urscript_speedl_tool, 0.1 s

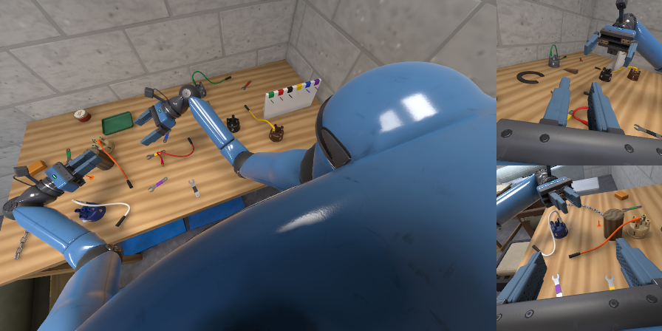R -391 498 384, -83 34 -44, -47 0 88, 94. L -550 515 285, 60 2 80, 80 0 -60, 27. Base. Camera 721, 0 90 44, 100 0 0

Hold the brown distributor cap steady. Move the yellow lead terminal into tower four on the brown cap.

speedl(in_tool([0.000, 0.000, 0.000, 0.00, 0.00, 0.00]), a=5) # right
rq_move(0) # right
speedl(in_tool([0.003, -0.002, -0.002, 0.00, 0.00, 0.00]), a=5) # left
rq_move(182) # left
set_base([-0.091, -0.242, -0.57])
